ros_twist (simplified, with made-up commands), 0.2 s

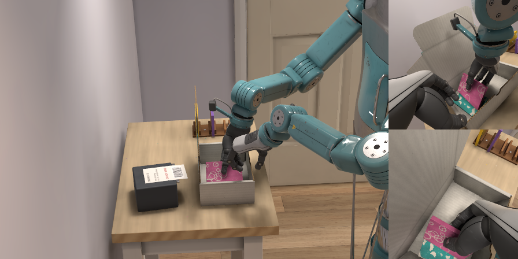R 526 -13 876, 32 62 -72, -4 -75 -66, 4, tips 14 37 124, 21 56 125, 4 57 125. L 468 72 938, -9 -33 -94, -96 26 0, 30, tips 15 -25 125, 21 -69 125, 4 -69 125. Base. Camera 687 1530 1798, -5 -89 -45, -100 8 -4

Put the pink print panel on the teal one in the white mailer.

right_twist: {linear: {x: 0.000, y: -0.011, z: -0.015}, angular: {x: 0.00, y: 0.00, z: 0.00}}
right_gripper: {position: 0.000}
right_thumb: {thumb_x: -0.006, thumb_y: -0.066, thumb_z: 0.026}
right_index: {index_x: 0.002, index_y: 0.049, index_z: 0.020}
right_middle: {middle_x: -0.002, middle_y: 0.027, middle_z: 0.014}
left_twist: {linear: {x: 0.000, y: 0.000, z: 0.000}, angular: {x: 0.00, y: 0.00, z: 0.00}}
left_gripper: {position: 0.029}
left_thumb: {thumb_x: 0.000, thumb_y: 0.000, thumb_z: 0.000}
left_index: {index_x: 0.000, index_y: 0.000, index_z: 0.000}
left_middle: {middle_x: 0.000, middle_y: 0.000, middle_z: 0.000}
cmd_vel: {linear: {x: 0.000, y: 0.000}, angular: {z: 0.00}}
